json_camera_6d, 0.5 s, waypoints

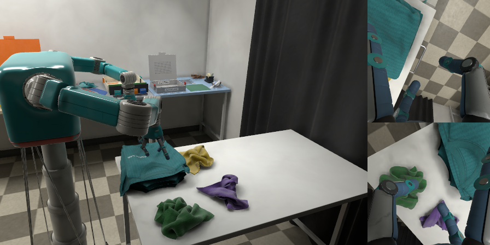R -130 124 1157, -3 92 40, 73 -25 63, 45, tips 0 -29 123, 94 0 110, 0 29 123, -96 0 108. L -309 -45 1552, -3 92 38, -100 -2 -4, 45, tips 0 30 123, 90 0 114, 0 -29 123, -96 0 108. Base. Camera 1615, 3 -92 -39
{"right": {"position": [-0.130, 0.124, 1.157], "rotation": [-0.681, -0.308, 0.665, 0.732, -0.249, 0.634], "gripper": 0.045, "thumb": [0.000, -0.029, 0.123], "index": [0.094, 0.000, 0.110], "middle": [0.000, 0.029, 0.123], "ring": [-0.096, 0.000, 0.108]}, "left": {"position": [-0.309, -0.045, 1.552], "rotation": [0.032, 0.384, -0.923, -0.999, -0.016, -0.041], "gripper": 0.045, "thumb": [0.000, 0.030, 0.123], "index": [0.090, 0.000, 0.114], "middle": [0.000, -0.029, 0.123], "ring": [-0.096, 0.000, 0.108]}, "base": [0.000, 0.000, 0.000]}

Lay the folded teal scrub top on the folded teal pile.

{"right": {"position": [-0.129, 0.127, 1.153], "rotation": [-0.671, -0.312, 0.673, 0.741, -0.240, 0.627], "gripper": 0.045, "thumb": [0.000, -0.029, 0.123], "index": [0.096, 0.000, 0.108], "middle": [0.000, 0.030, 0.123], "ring": [-0.096, 0.000, 0.108]}, "left": {"position": [-0.304, -0.044, 1.549], "rotation": [0.018, 0.382, -0.924, -0.999, -0.021, -0.029], "gripper": 0.045, "thumb": [0.000, 0.030, 0.123], "index": [0.094, 0.000, 0.110], "middle": [0.000, -0.029, 0.123], "ring": [-0.096, 0.000, 0.109]}, "base": [0.002, 0.002, -0.041]}
